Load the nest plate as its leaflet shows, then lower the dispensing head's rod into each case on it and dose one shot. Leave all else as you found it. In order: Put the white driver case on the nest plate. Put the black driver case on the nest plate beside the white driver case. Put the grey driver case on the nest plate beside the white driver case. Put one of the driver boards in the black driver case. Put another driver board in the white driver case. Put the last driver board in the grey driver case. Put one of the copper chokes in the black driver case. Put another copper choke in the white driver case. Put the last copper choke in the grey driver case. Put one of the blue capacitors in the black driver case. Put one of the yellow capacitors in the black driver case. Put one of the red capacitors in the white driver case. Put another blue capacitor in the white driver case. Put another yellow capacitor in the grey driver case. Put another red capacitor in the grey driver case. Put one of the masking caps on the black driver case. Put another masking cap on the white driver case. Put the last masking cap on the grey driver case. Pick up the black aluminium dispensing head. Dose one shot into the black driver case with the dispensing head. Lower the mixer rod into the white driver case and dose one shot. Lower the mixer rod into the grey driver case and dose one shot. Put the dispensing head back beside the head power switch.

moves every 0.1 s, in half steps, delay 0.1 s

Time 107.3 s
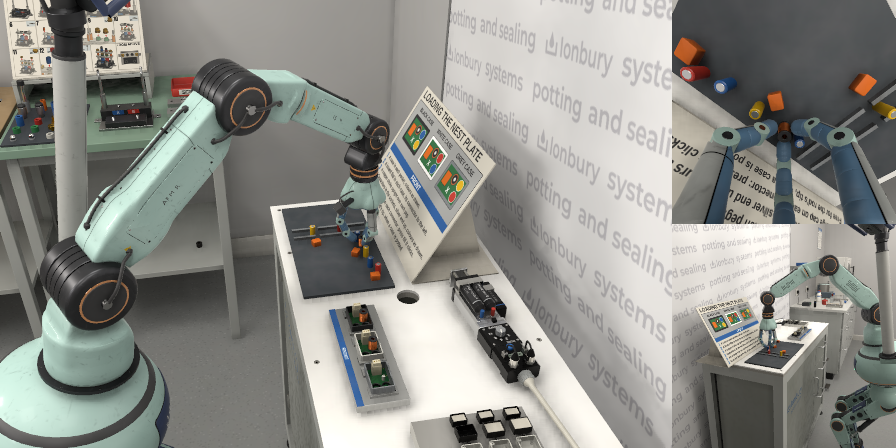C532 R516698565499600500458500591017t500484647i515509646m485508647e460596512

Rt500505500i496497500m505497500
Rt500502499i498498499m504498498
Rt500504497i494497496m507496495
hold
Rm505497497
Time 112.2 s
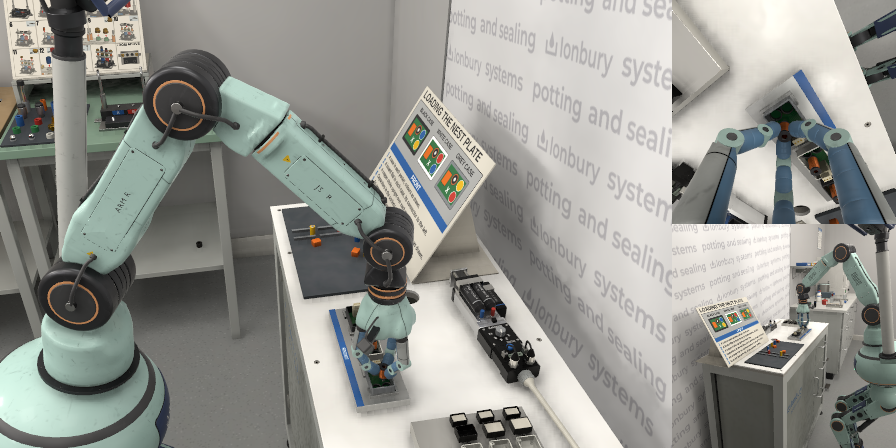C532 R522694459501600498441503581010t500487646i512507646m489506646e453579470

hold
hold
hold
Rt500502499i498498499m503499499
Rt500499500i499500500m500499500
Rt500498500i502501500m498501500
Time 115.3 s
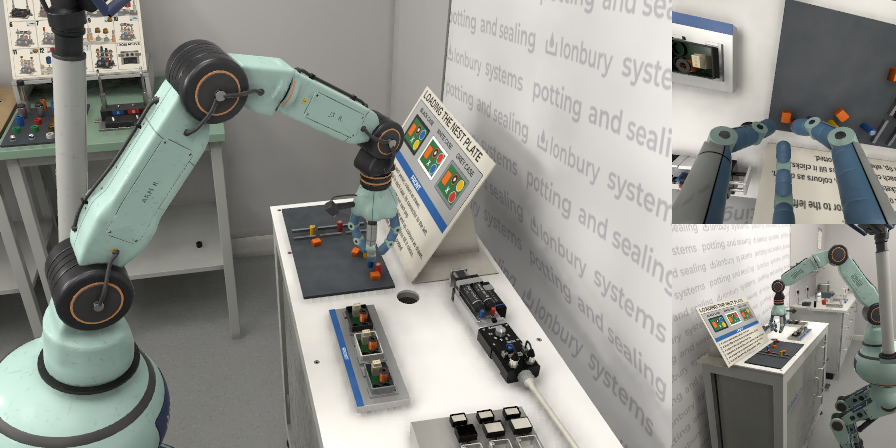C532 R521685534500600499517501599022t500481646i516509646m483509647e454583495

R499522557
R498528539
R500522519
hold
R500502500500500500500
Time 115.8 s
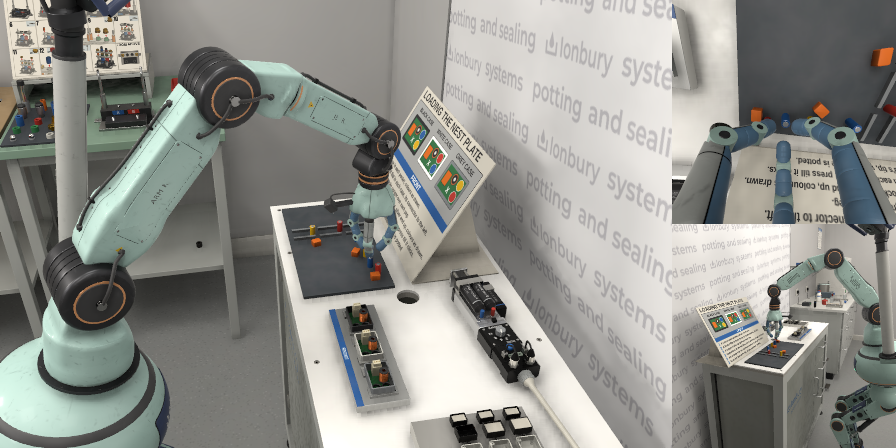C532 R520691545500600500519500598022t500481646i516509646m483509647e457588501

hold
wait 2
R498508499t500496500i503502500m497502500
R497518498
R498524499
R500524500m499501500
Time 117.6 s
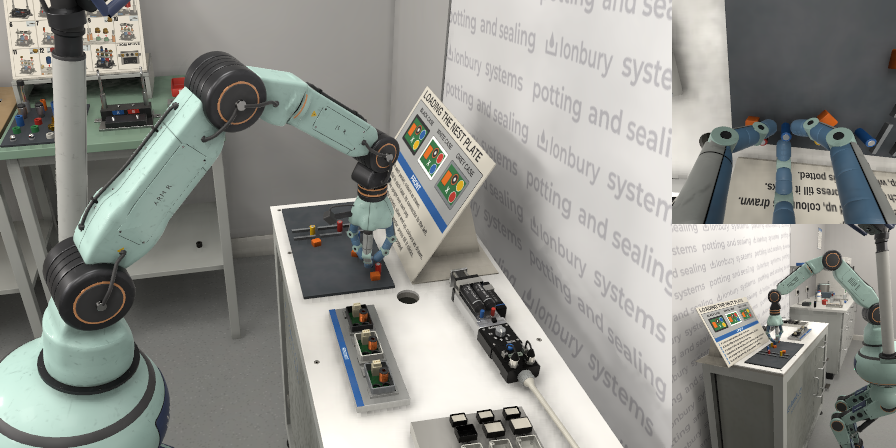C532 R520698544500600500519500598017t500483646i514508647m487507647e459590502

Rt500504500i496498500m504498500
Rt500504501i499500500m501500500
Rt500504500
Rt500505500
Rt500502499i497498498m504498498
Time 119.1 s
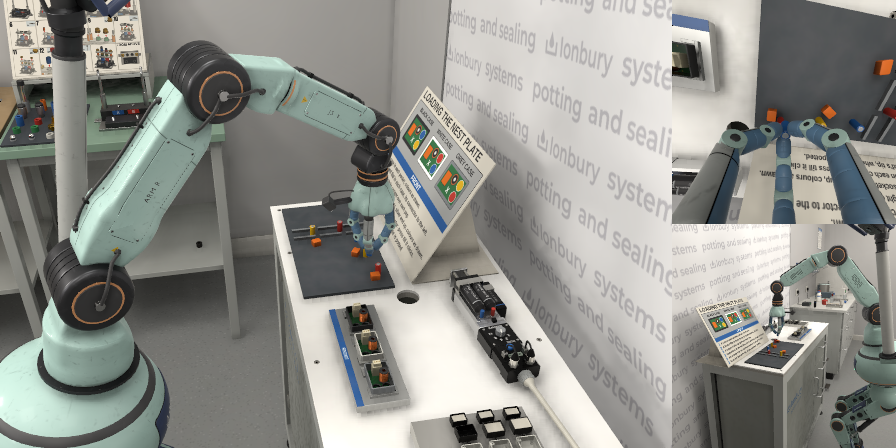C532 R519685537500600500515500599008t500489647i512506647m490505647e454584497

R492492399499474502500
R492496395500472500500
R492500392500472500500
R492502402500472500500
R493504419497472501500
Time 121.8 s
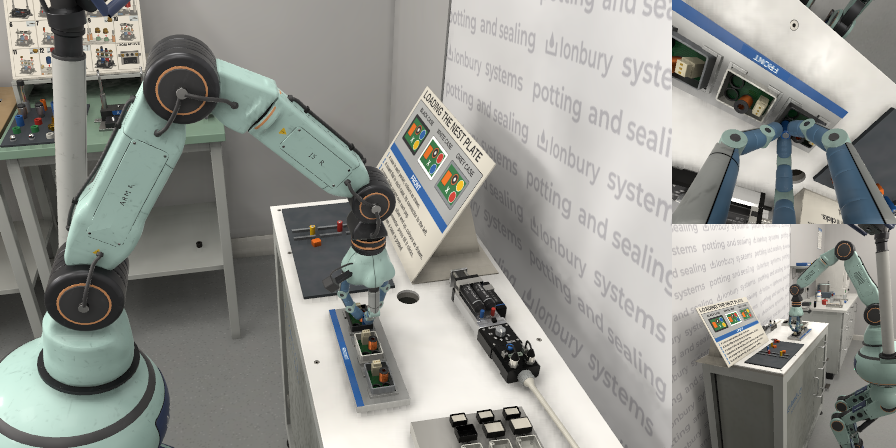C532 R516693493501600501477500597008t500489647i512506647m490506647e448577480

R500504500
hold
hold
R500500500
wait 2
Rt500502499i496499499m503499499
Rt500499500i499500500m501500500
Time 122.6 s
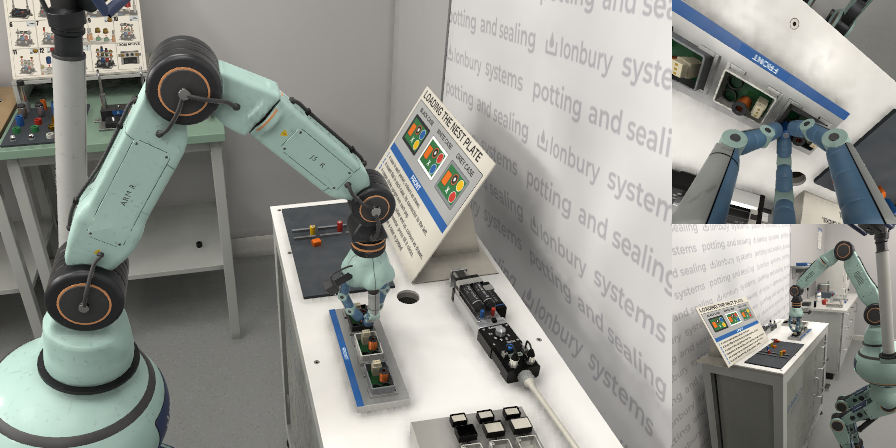C532 R516694493501600501477500597008t500489647i512506647m490506647e449577480

Rt500498500i502501500m498501500
Rt500496500i504502500m496502500
Rt500493499i506503499m493504499
Rt500494500i504503500
Ri501501500m497502500
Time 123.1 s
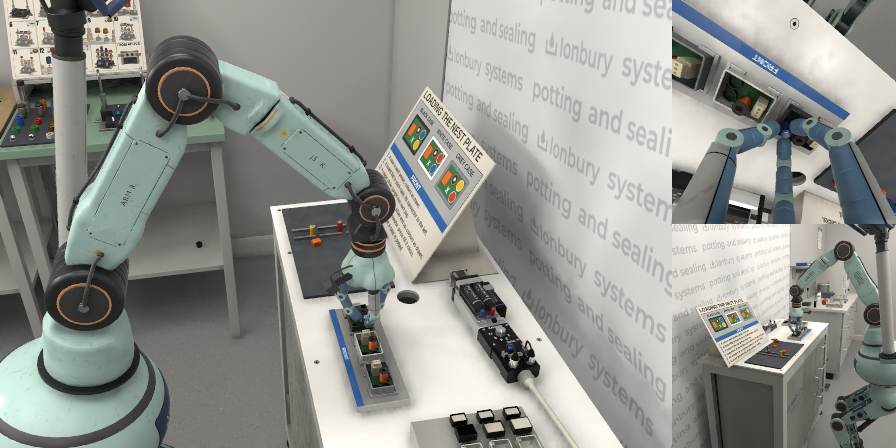C532 R516694493501600501477500597016t500485647i516508647m487508647e449577480

Ri499500500
R500490500
R500472500
R496460514
R488460537500502500500
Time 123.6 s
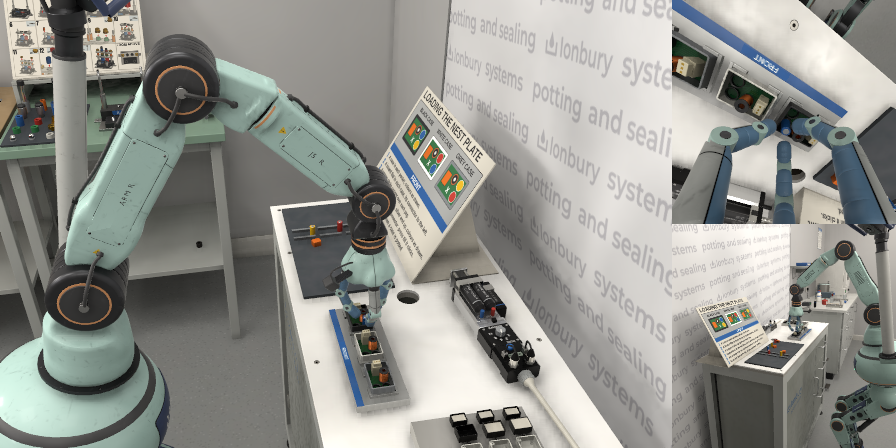C532 R516692493501600501477500597022t500481647i517509647m483510647e447576480

R482468550500510500500
R484484547499524502500
R485494545499534502500
R483498551502536501500
R479498561502536501500
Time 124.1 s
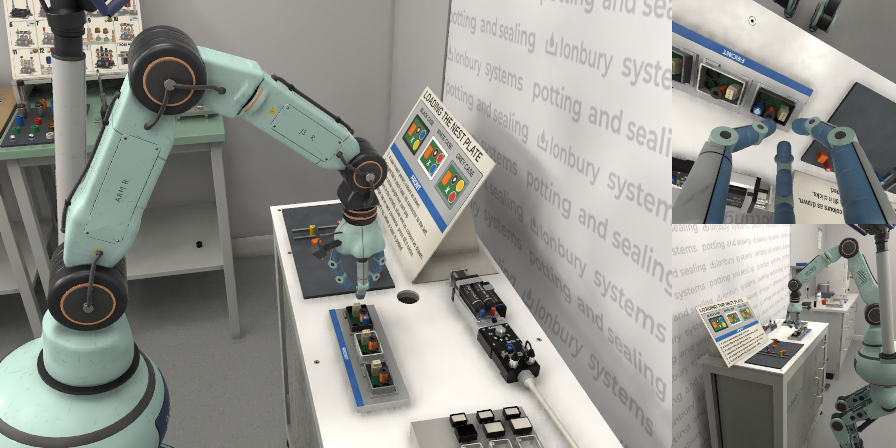C532 R512685504501600500493500600022t500481647i517509647m484510647e443574482

R476500570500538500500
R475500575500538500500
R474500576502538501500
R473500578502538501500
R474500576500538500500
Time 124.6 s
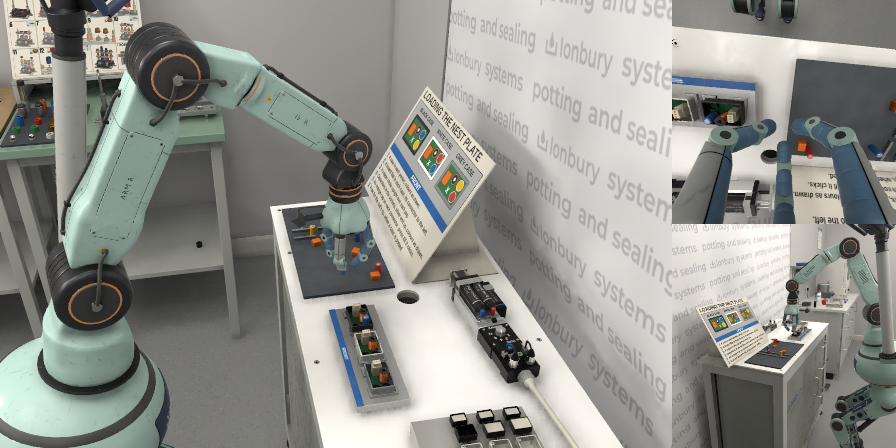C532 R506685523501600500527500596022t500481647i517509647m484510647e442575487

R474500576500538500500
R474500576502538501500
R474500576502538501500
R473500578502538501500
R474500576502538501500
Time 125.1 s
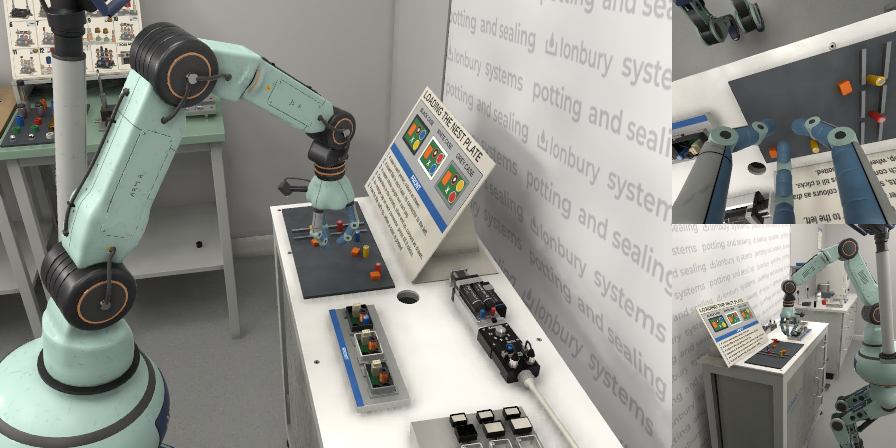C532 R499685544500600499559500580022t500481647i517509647m484510647e443577495

R477502568502538501500
R481502559500538500500
R484502550500536500500
R488502537503534499500
R490504527503532499500
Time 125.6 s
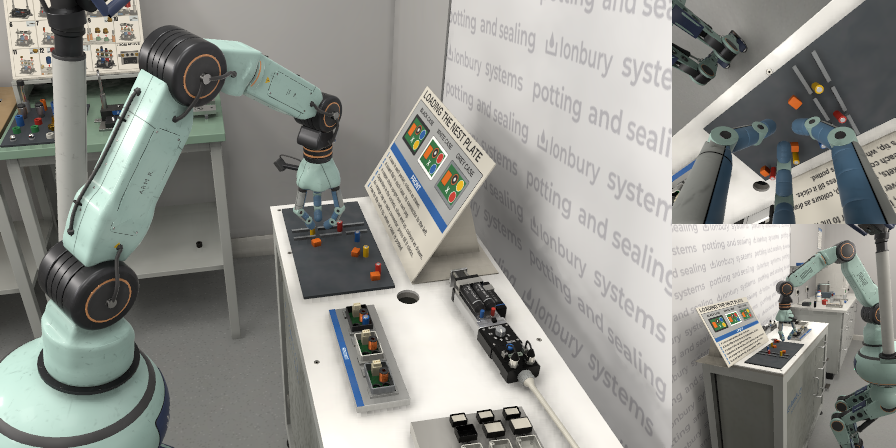C532 R493685562500600499584500555022t500481647i517509647m484510647e444581503

R488508533500524500500
R483514551
R481522555500504500500
R488526537
R493522517
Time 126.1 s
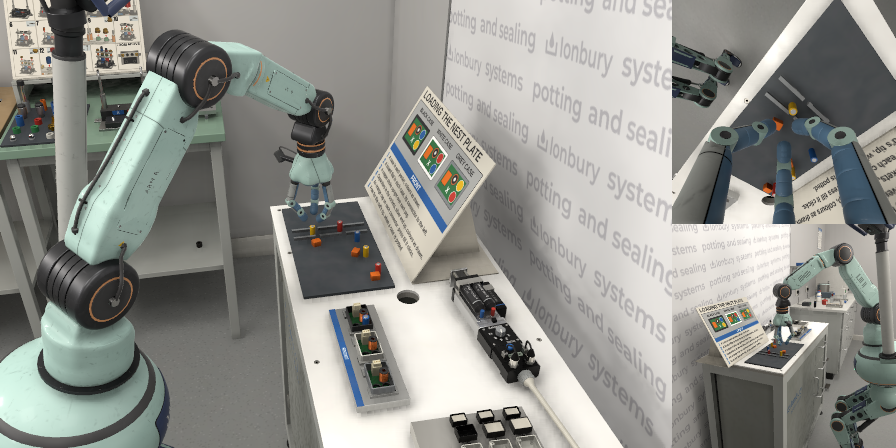C532 R489688573500600499592500539022t500481647i517509647m484510647e445584510

R498512506
hold
hold
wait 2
R499508502t500495500i504503500m496502500
R499518504
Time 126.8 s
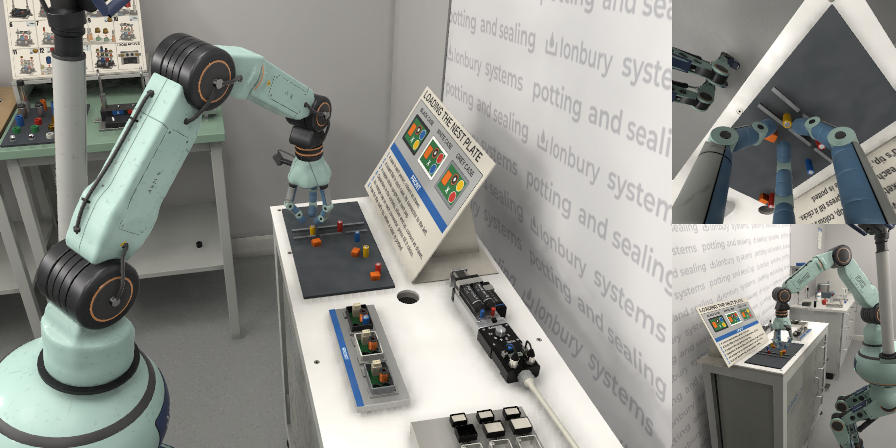C532 R488691575500600500592500539022t500481647i517509647m484510647e446586512

R499524504m496502500
R499524502
R498522499
R500516500
hold
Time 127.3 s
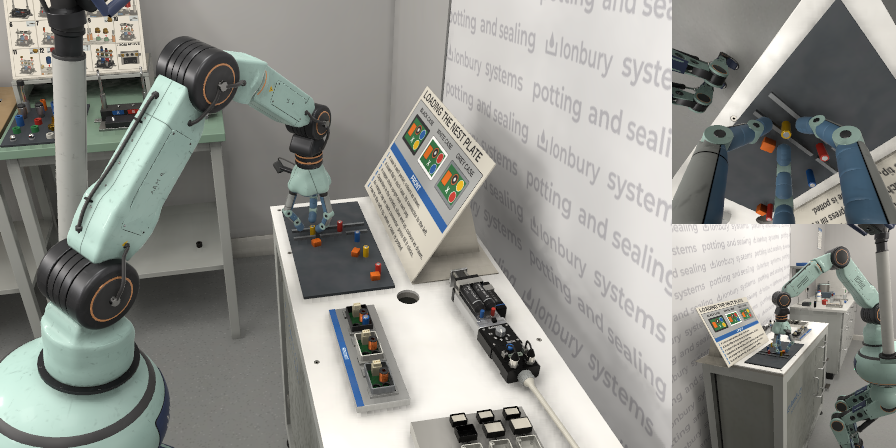C532 R488696576500600500592500539032t500476647i521512647m479512647e447588515

R500502500
hold
hold
Rt500505500i495497500m504497500
hold
Rt500505500i495497500m505498500
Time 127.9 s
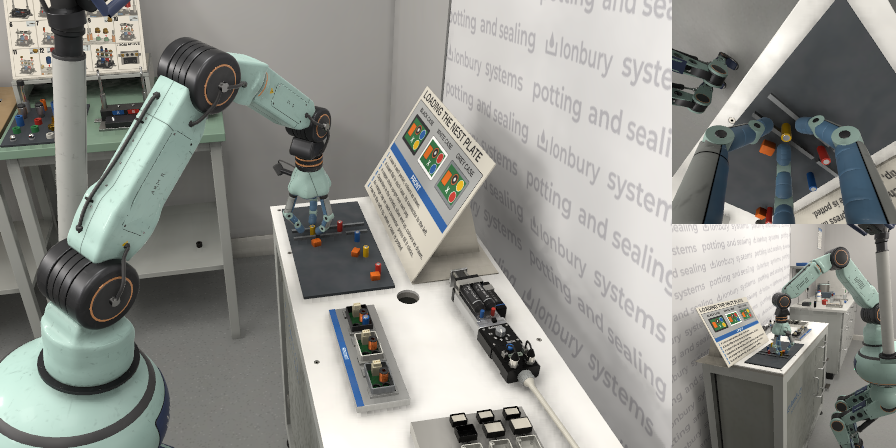C532 R488697576500600500592500539027t500479647i519511647m481511647e447588515

Rt500505500i495497500m505498500
Rt500505500i495497500m505498500
Rt500505500i495497500m505497500
Rt500505500i495497500m505497500
Rt500505500i495497500m505497500
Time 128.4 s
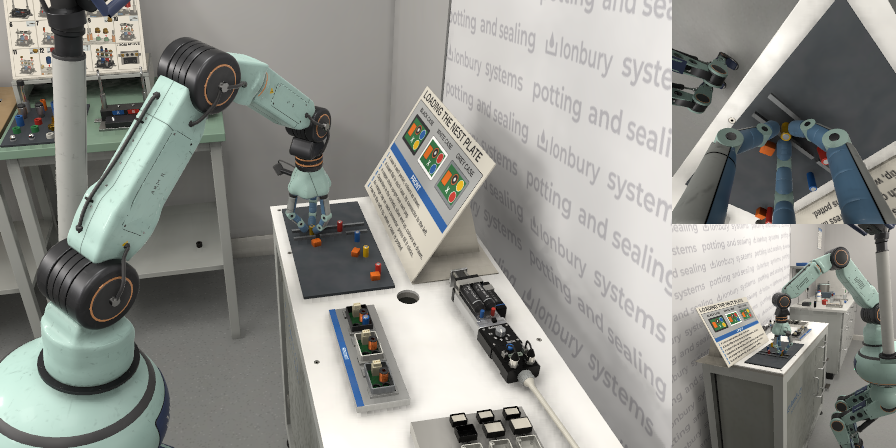C532 R488697576500600500592500539012t500486647i512507647m487508647e447588515

Rt500505500i499500499m500500499
Rt500501499i496498498m504498498
Rt500504497i492496495m508496495
Ri491495496m509495496
Ri492496496
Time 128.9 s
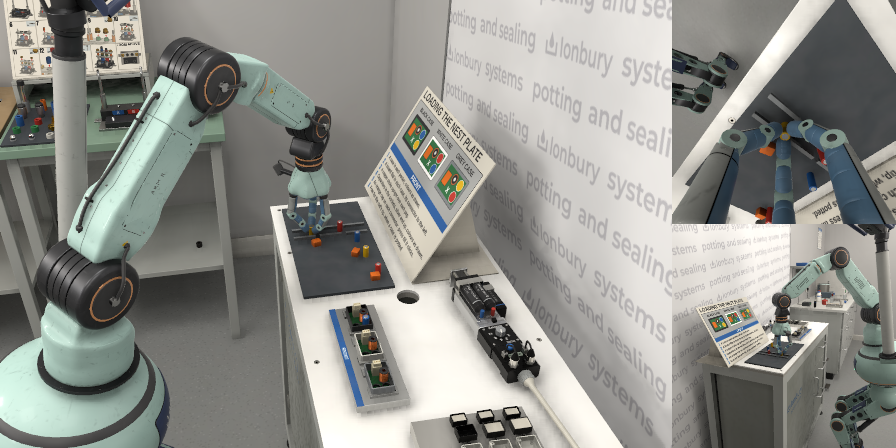C532 R488697576500600500592500539008t500489646i511506647m488506647e447588515

hold
R500490500m508497497
R500472500
R504452491
R508438474
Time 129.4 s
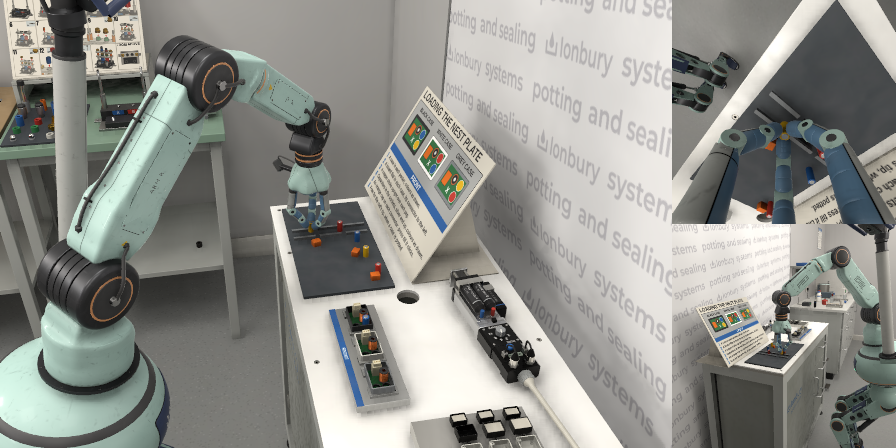C532 R488693576500600500592500539008t500489646i511505647m488506647e446587514

R515444448
R523464417500498500500
R528484399
R528494392499498502500
R530498393
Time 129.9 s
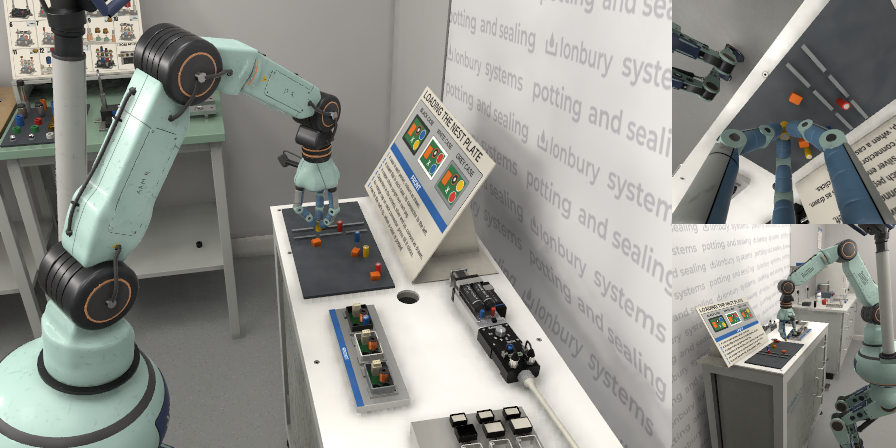C532 R493683556500600501592499540008t500489646i511505647m489506647e443579501

R530500393
R531500391
R530500393498498499500
R530500393
R530500393
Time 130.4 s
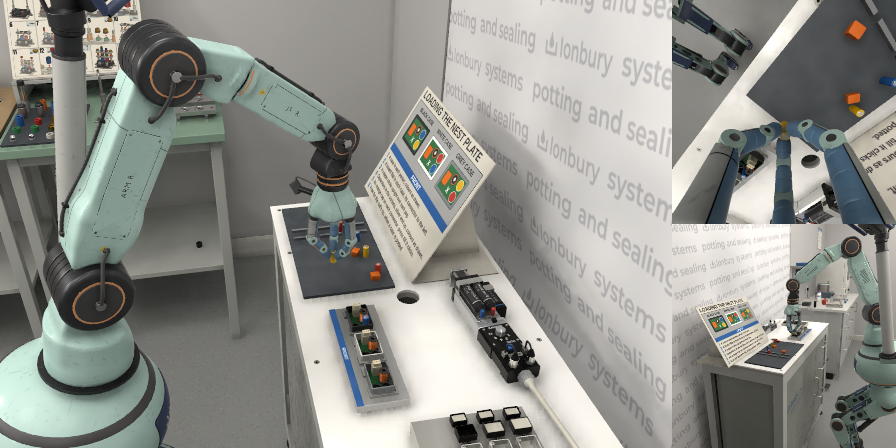C532 R501683527500600501591500541008t500489646i511505647m489506647e440574488

R530502393
R530502393498498499500
R528508399
R525516411
R518524435i492498497m508496496
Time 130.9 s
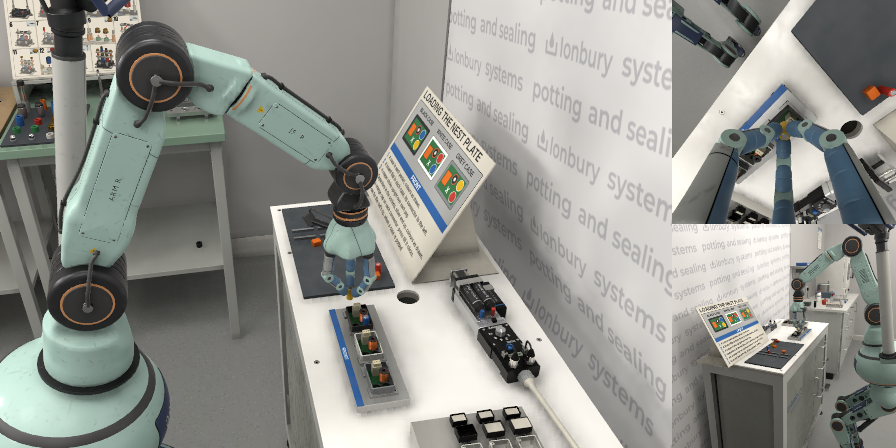C532 R509684498500600501591499542008t500489646i511505647m489506647e439573480

R510532466
R504528491
hold
hold
hold
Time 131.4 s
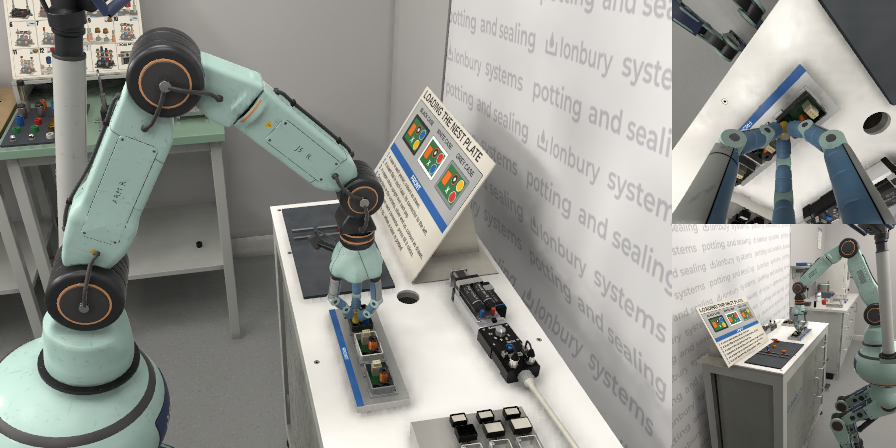C532 R511690492500600500591500542008t500489646i511506647m488506647e443574479

hold
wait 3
R500502500
R500506500501498498500
R502508501501500496500
R501508503501500496500
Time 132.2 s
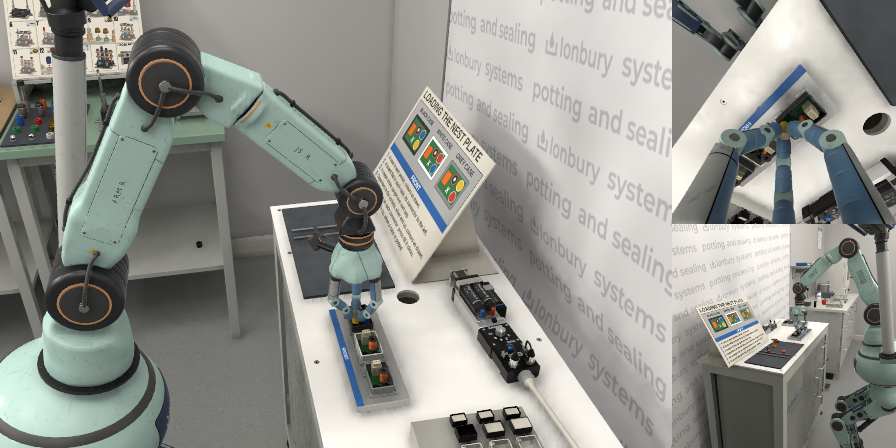C532 R511691492501600500590499543008t500489646i511506647m488506647e443574479

R501508503501500496500
R502508501502500494500
R500508500
R500508500
R500508500
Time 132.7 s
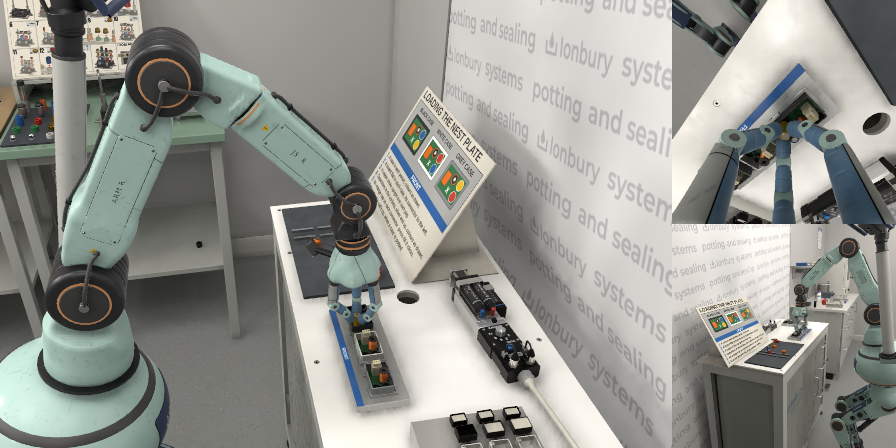C532 R511693492505600501590495542008t500489646i511506647m488506647e443574479

R500508500
R500506500
hold
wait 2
Rt500502499i496498498m504499498
Rt500501500i499500500m501500500
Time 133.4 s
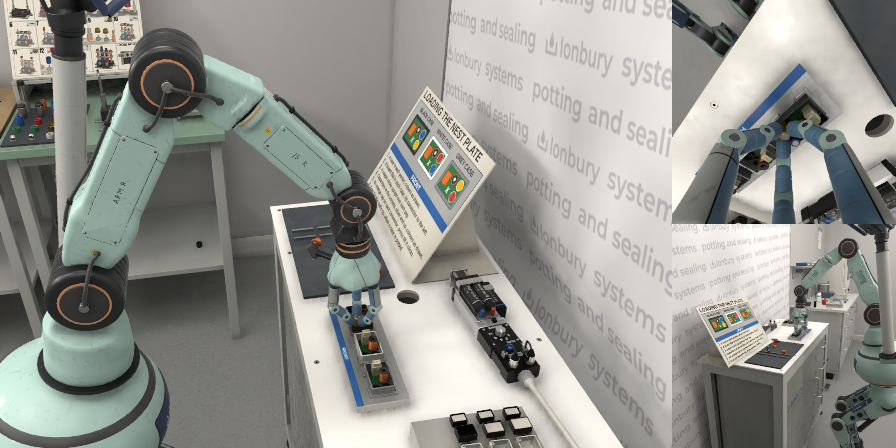C532 R511694492505600501590495542008t500489646i511506647m489506647e444575479

Rt500498500i502501500m498501500
Rt500496500i504502500m496502500
Rt500494500i505503499m495503500
Ri504503499m496503499
Ri502502500m499502500
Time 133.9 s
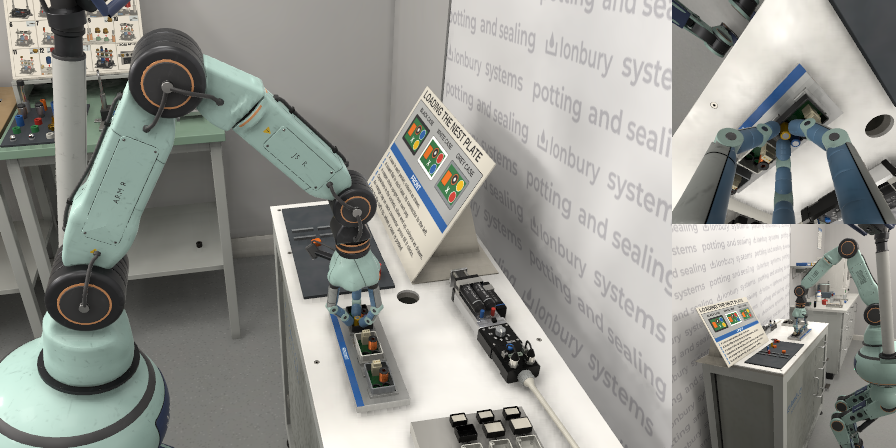C532 R511694492505600501590495542015t500485646i514507647m485508647e444575479

Ri500501500
R500490500m501500500
R500472500
R500460514
R498460539500498500500
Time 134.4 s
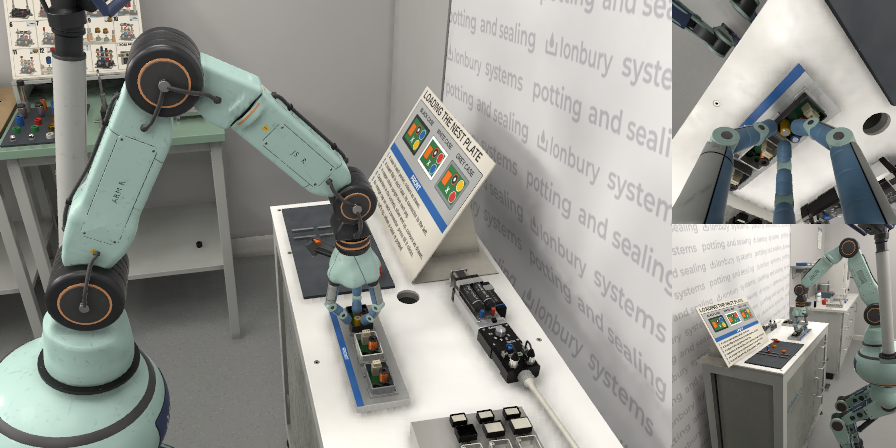C532 R511692492505600501590495542020t500482647i515509647m484509647e442574479

R497470553500490500500
R496484550499478502500
R497494548499468502500
R497498555499464502500
R495498566501462503500
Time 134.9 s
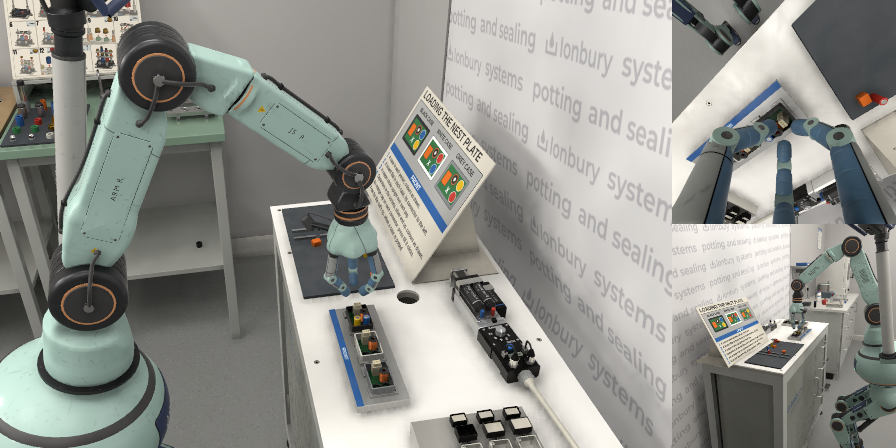C532 R510685504505600501583496555020t500482647i515509647m484509647e440573481

R492500574501462503500
R493500579500464500500
R492500581500464500500
R494500582500462500500
R494500582499462502500
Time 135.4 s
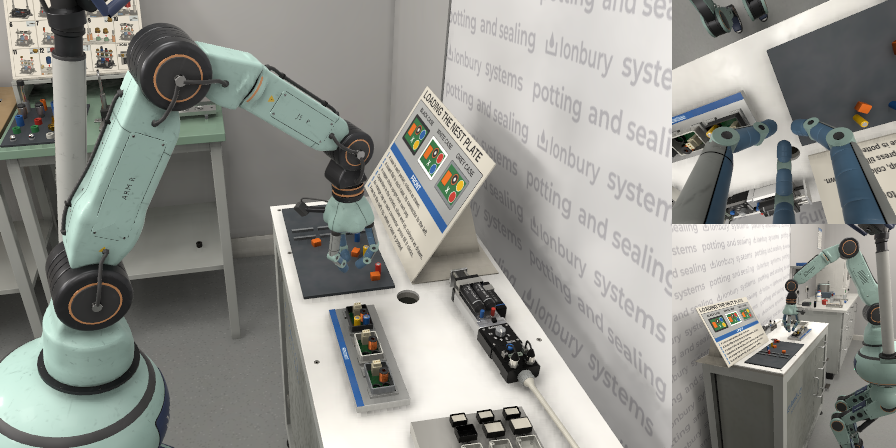C532 R509685525503600501559497580020t500482647i515509647m484509647e443575488

R494500582501464503500
R494500582502464501500
R492502581502462501500
R492500581500464500500
R495500578499464502500
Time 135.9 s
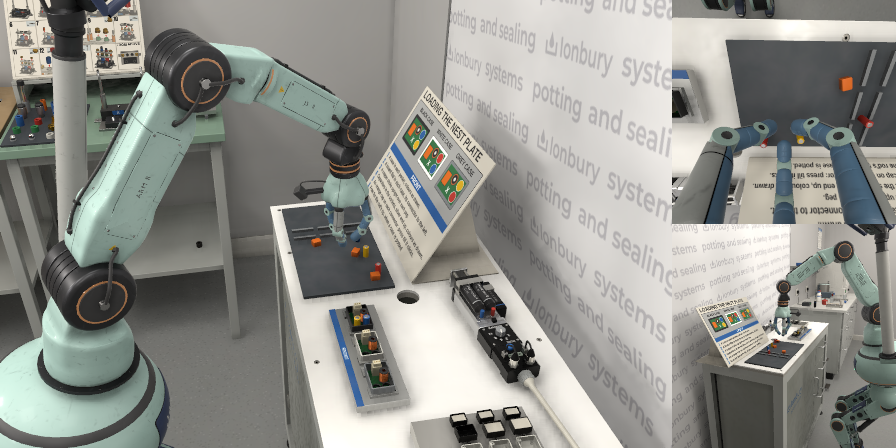C532 R506685549501600501524499597020t500482647i515509647m484509647e448582500

R495502573499464502500
R496502564502464501500
R495502554502462501500
R495502540500466500500
R497504529500470500500
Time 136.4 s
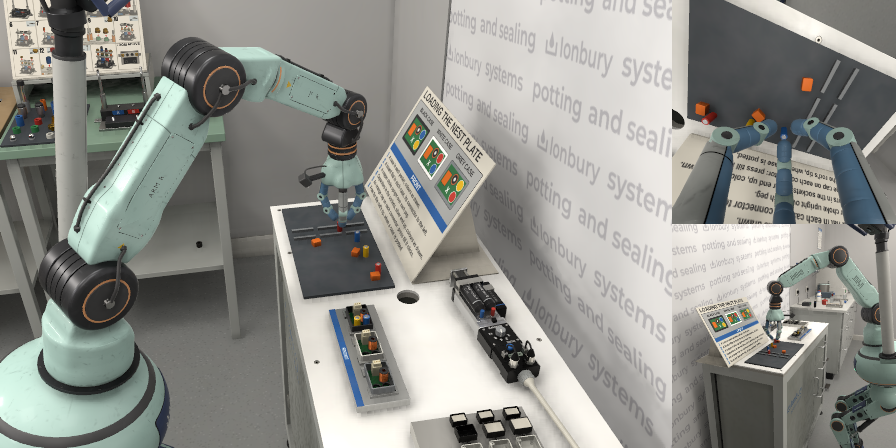C532 R505685566500600500493500600020t500482647i515509647m484509647e451587508

R499508535500478500500
R497514553500490500500
R494522556
R495528540
R500522519
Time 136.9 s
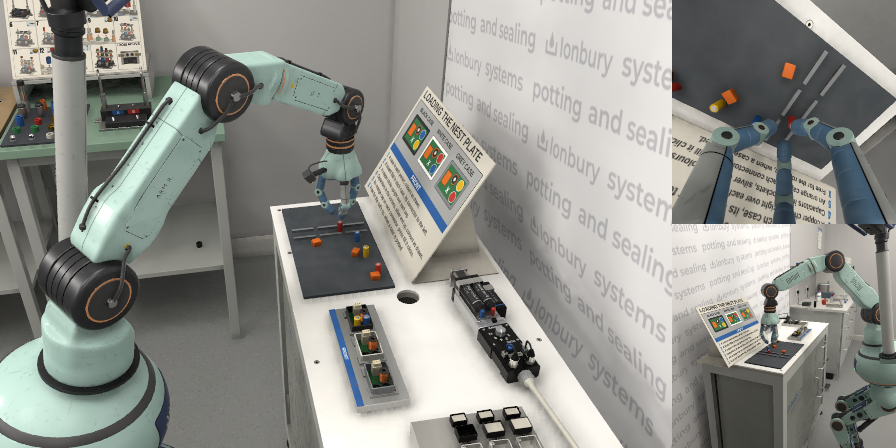C532 R504688577500600500477500597020t500482647i515509647m484509647e453593516

R500510507
hold
hold
hold
hold
R501508498t500495500i504502500m496502500
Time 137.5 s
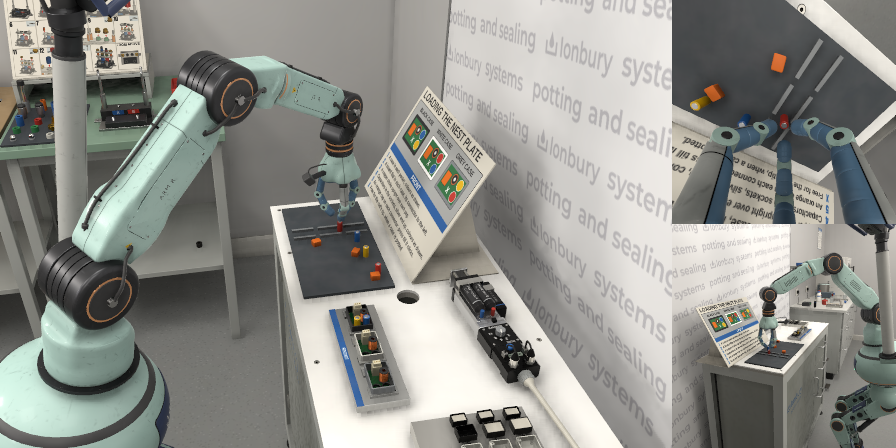C532 R504691580500600500478500597020t500482647i515509647m484509647e453595518

R501518498
R501524498i504502500
R500524500
R500520500
R500516500
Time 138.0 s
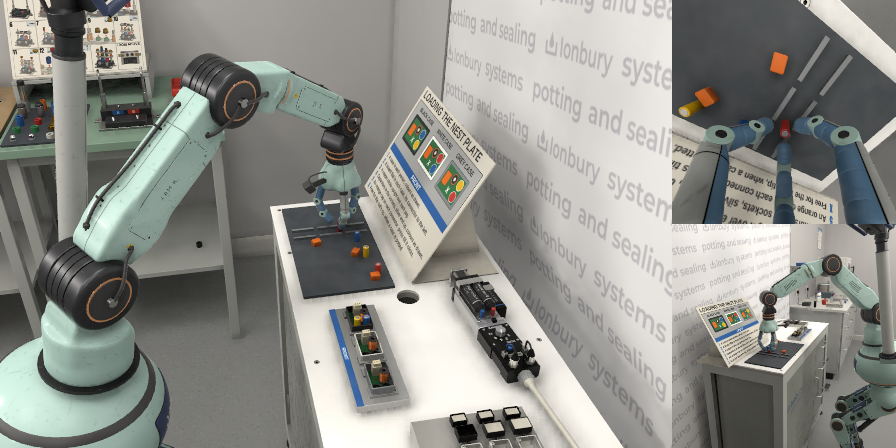C532 R504696580500600500478500597029t500477647i520511647m481511647e455597519

hold
hold
hold
Rt500505500i495497500m505497500
hold
Rt500505500i495497500
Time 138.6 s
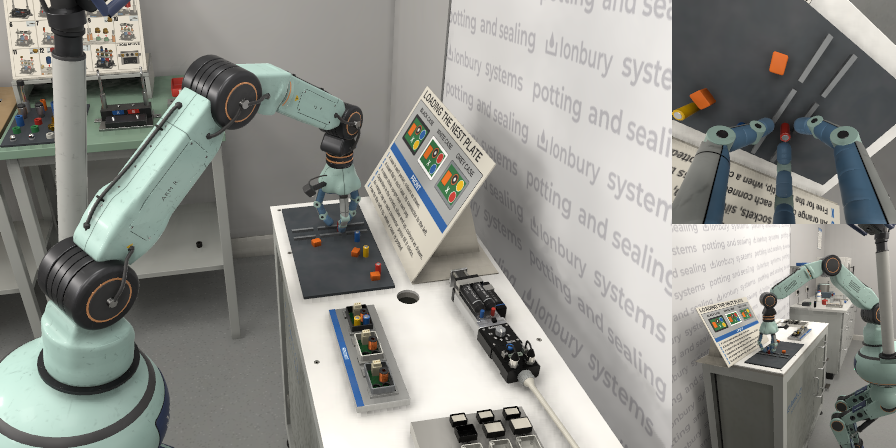C532 R504698580500600500478500597024t500480647i518510647m483510647e455597519

Rt500505500i495497500m505497500
Rt500505500i495497500m505497500
Rt500505500i495497500m505497500
Rt500505500i495497500m505497500
Rt500503500i499499499m501499499
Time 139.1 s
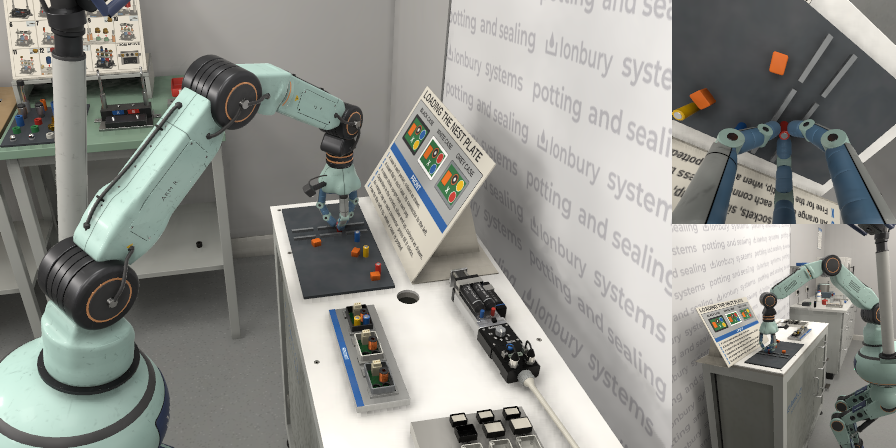C532 R504697580500600500478500597009t500487647i511506648m489507648e455597519

Rt500503498i495497497m506497497
Rt500504497i493496495m507496495
R500492500i493496496m507496496
R500474500
R501454491i494497497m506497497
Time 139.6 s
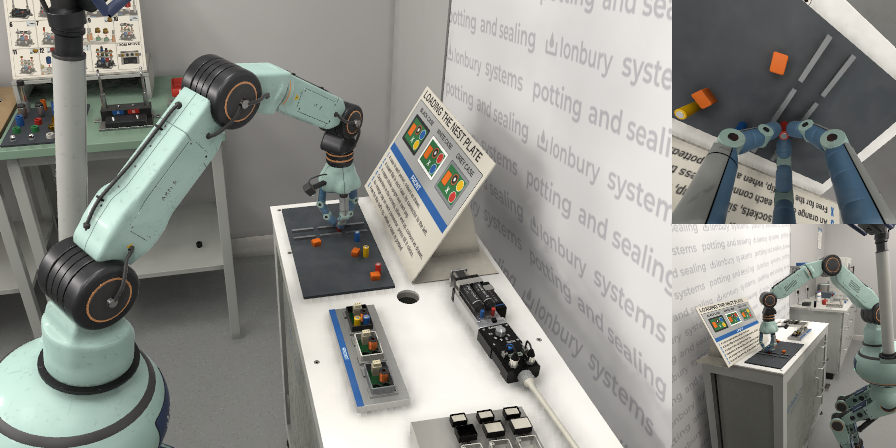C532 R504696580500600500478500597008t500488646i511506647m490506647e455597519

R504440476
R508444451
R512462419
R514480402
R514492394
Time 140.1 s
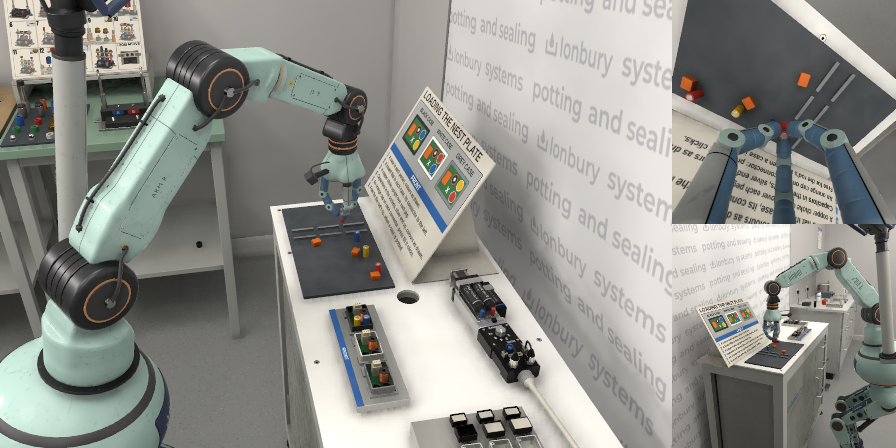C532 R506684564500600501478500597008t500488646i511506647m490506647e451586507

R516496391
R516498391
R515500393
R517500394
R517500394
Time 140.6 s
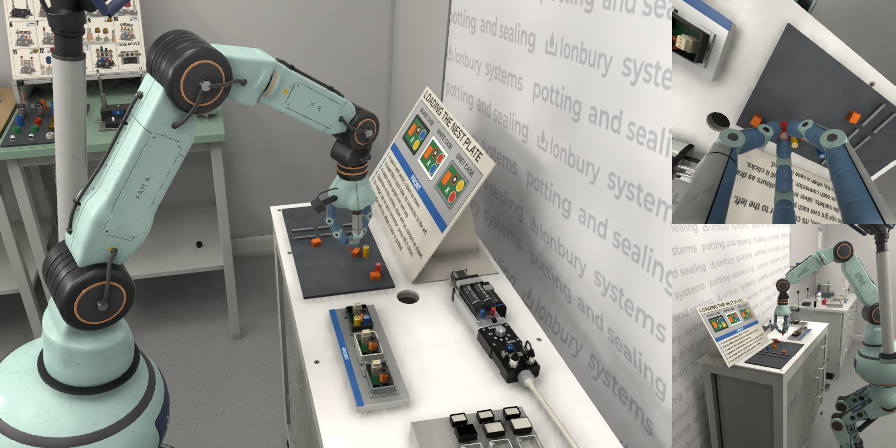C532 R510683537500600501478499597008t500488646i511506647m490506647e448580495

R515500393
R514500394
R517500394
R517500394
R514500394
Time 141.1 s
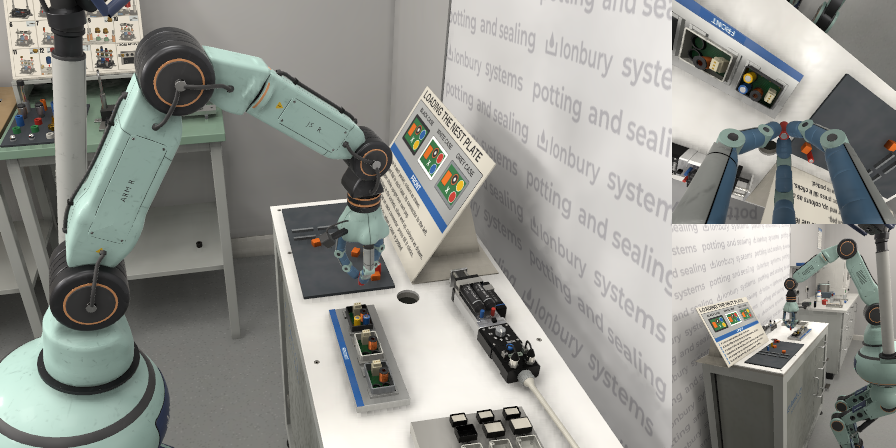C532 R515683508500600501477499597008t500488646i511506647m490506647e445576484

R515500393
R515504393
R514508402
R513516415
R511524440
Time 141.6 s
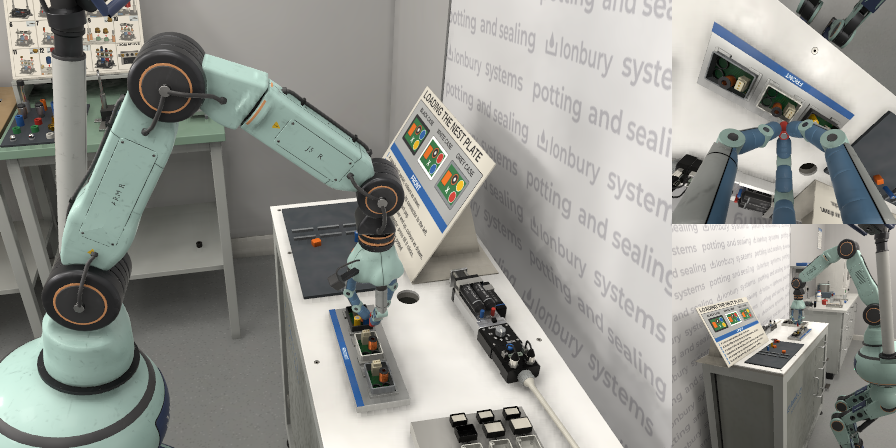C532 R518685480500600501477499597008t500488646i511506647m490506647e445575477

R505532470
R501526491
R501512498
hold
hold
